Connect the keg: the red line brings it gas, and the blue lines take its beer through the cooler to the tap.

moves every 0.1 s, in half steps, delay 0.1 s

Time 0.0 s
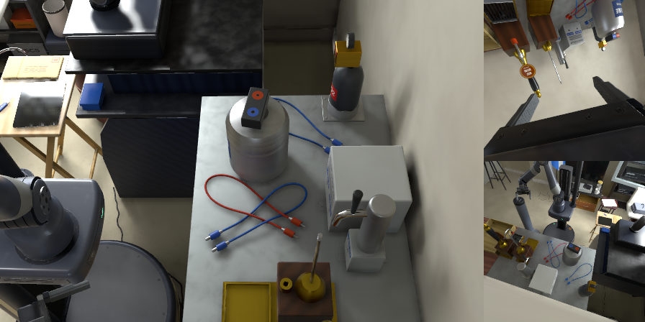C556 R421739329589518543458494590110e363669364

hold
B501503500
B504511500
B509523500
B513535500
B517544500
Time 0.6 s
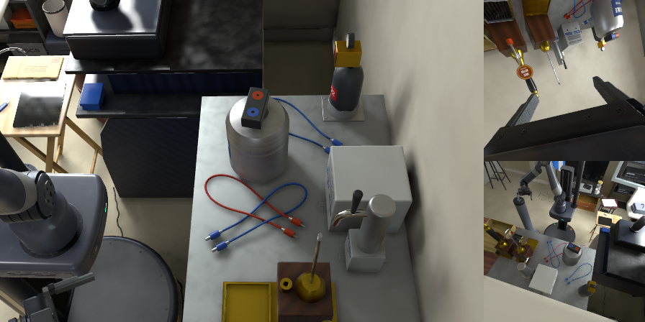C556 R423739335589518543458494590110e365669369

B520552501
B521556501
R501500502 B522559500
B523561500
B523559500
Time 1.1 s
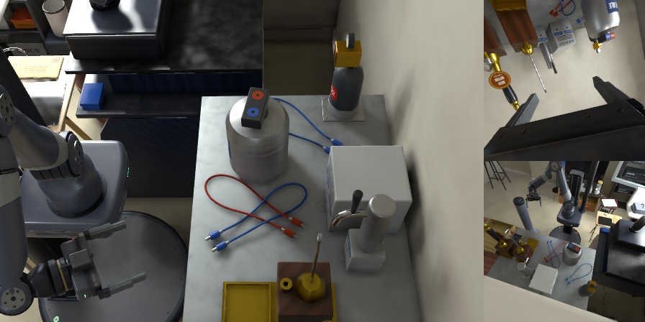C556 R436739365589518543458494590110e377669396

B521554500
B519549500
B515541501
B511531501
B507519500
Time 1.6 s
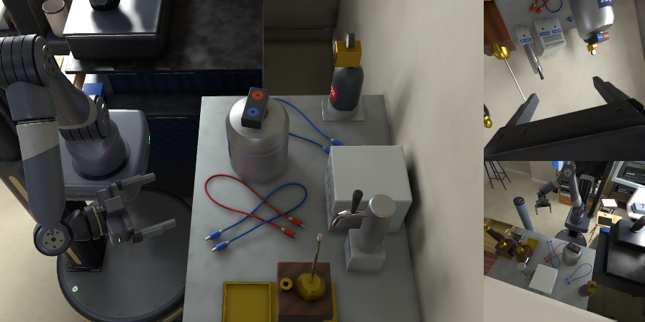C556 R448739391589518543458494590110e389669424

B504508500
hold
hold
hold
hold
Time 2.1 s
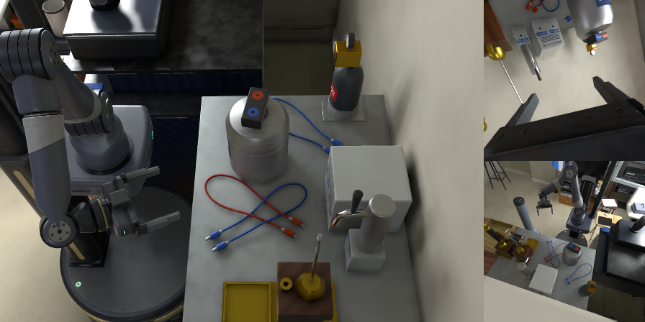C556 R449739394589518543457494590110e392669429

R513504509495496503460
R529510517489492509460
R551516532481488514460
R571524545471482521460
R585532557461476524460
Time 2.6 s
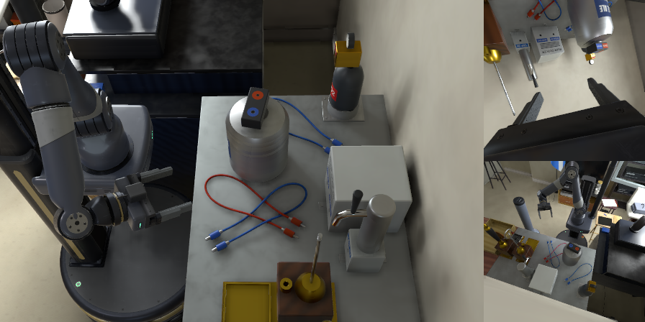C556 R457741399583530546451500587086e394668432

R595538566452474525460
R600538570446472522460
R599538568443472519468
R595540566443474514500
R596540563444476512500
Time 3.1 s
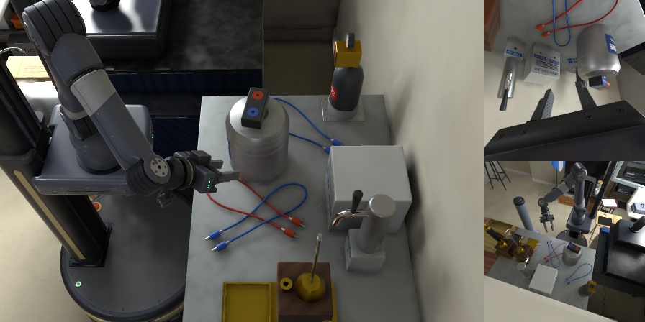C556 R483752417562566542429525566041e402665445

R598540562446476508500
R598540562449474506500
R598540566454472505500
R597538569455470504500
R597538572457470503500
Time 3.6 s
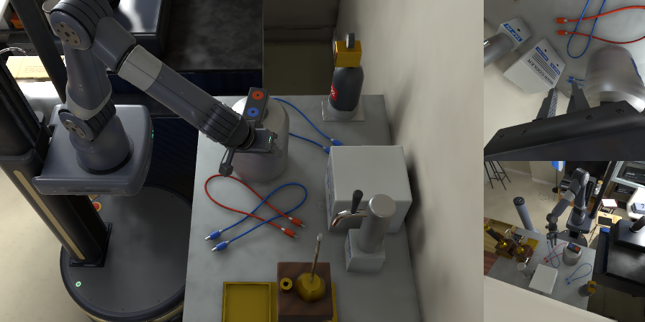C556 R510762435549585519414542529031e414666451

R594538571458470505500
R593542577458468508500
R588546577456470509500
R580550575450472507500
R574556577446474508500
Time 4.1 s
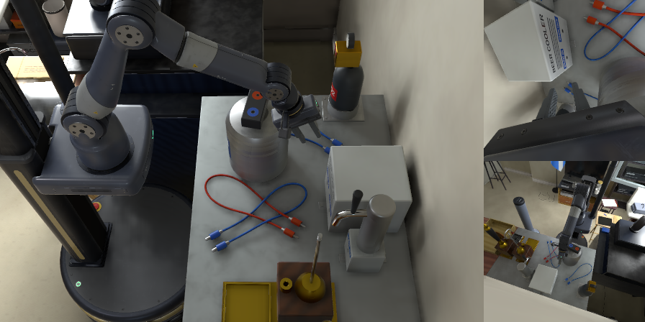C556 R535774455540591496409540486031e436675459

R559562576444476504500
R546568573440478502500
R525576570440478498500
R506584567441476497500
R490586556448476497500
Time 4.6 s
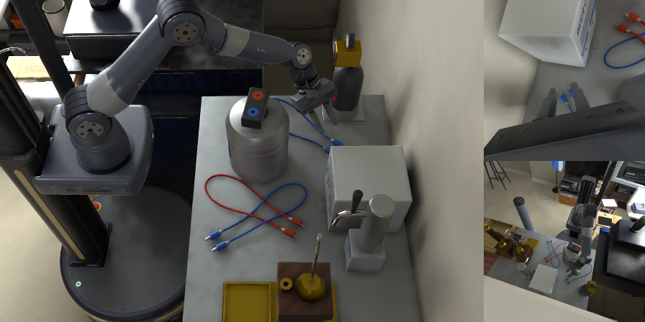C556 R547794476543580457415519450031e456694480

R483588544456476497500
R483576525468478499500
R491558508479484501500
R496536498488492500500
R502518492
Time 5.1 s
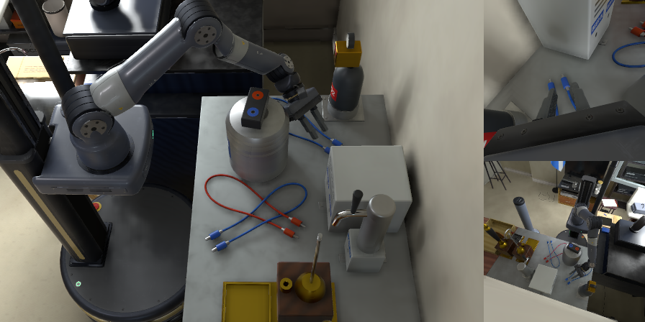C556 R544814485553563443427500432031e463711495

R500506493
R500500496
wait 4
R497496495
hold
hold
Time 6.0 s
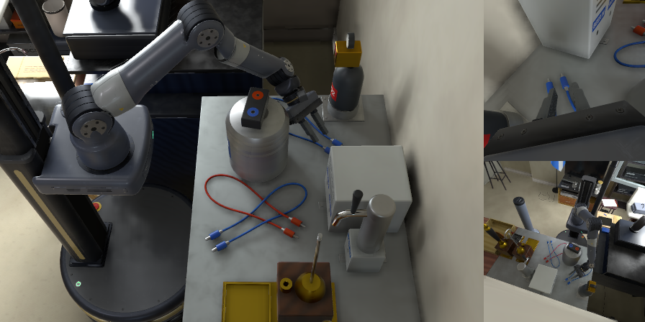C556 R544816484553563443427500432031e464713495

hold
R501504494500498500500
R506510491500496500500
R512520485500494500500
R516526480499492498500
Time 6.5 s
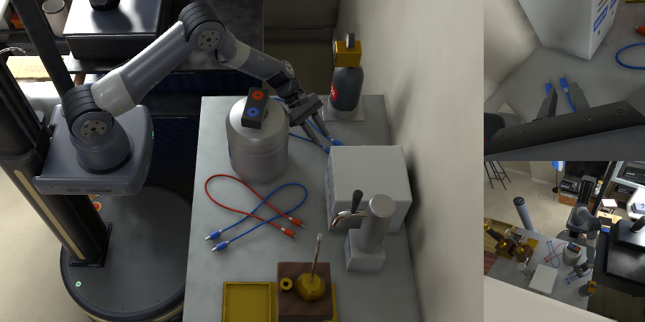C556 R546817483554563444428500431031e465714495

R518526479499494498500
R516520480
R513518483500498500500
R510514486
R508508490
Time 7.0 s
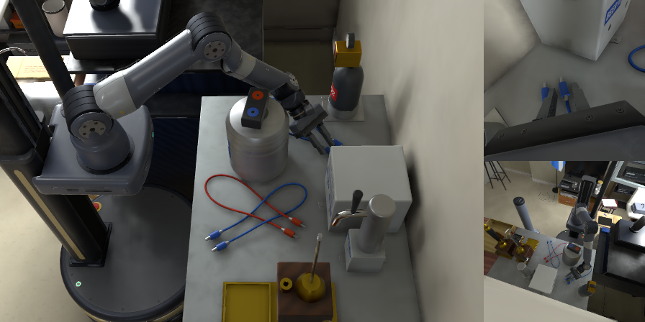C556 R550824478556562446431500428031e469720492

R505504492
hold
hold
R499498498500500500469
hold
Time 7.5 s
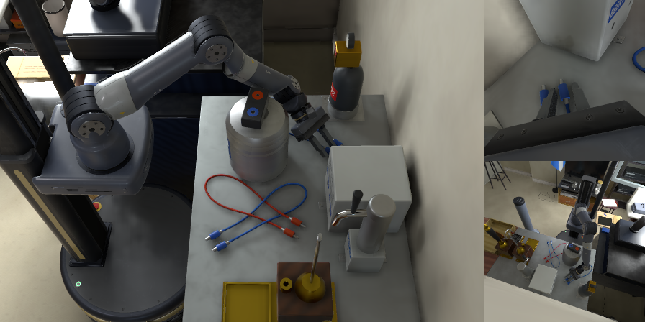C556 R551825477556562446431500428030e470721491

hold
hold
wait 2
R496490500
R493478504502500499500
R488458515506502499500
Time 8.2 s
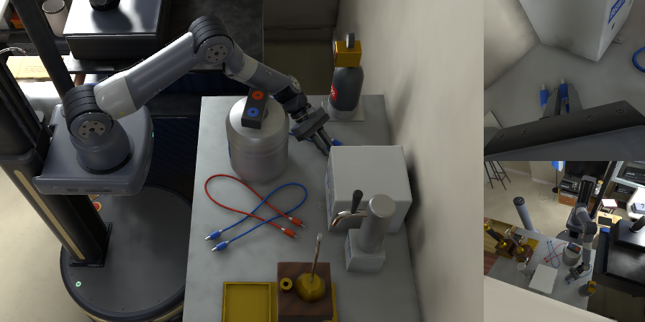C556 R551825477556562446431499428016e469721491

R481442526511506498500
R468426543520510497500
R457418560529512498500
R447414573537516498500
R440416578543518497500
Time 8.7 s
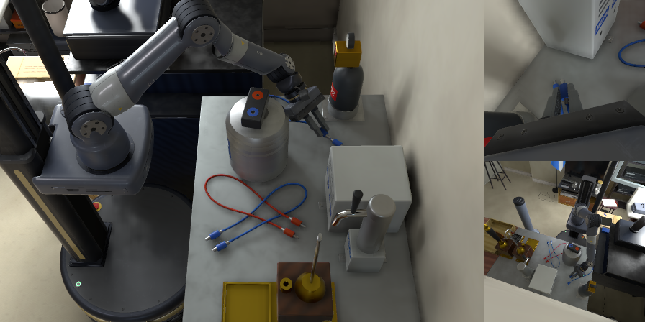C556 R545809486555568452427511433016e461705493

R436416575545518496500
R435414574546518495500
R432412576548516494500
R431414574548516494500
R431414574549514495500
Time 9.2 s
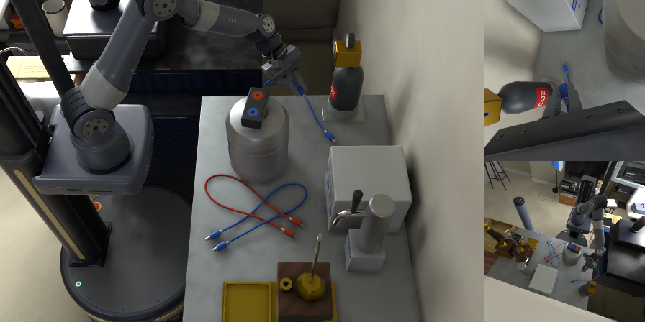C556 R528785508552582475419538456016e440683491

R431416574550514497500
R432418554552516500500
R432420531557518504500
R445428487558522506500
R460440447554526507500
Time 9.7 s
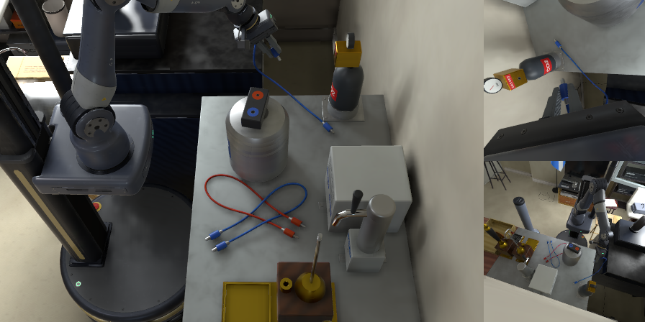C556 R510763523552585507415552491016e418669481

R473454408547530508500
R484466387540532511500
R486472376537536514500
R484474376535538518500
R482474377536538520500
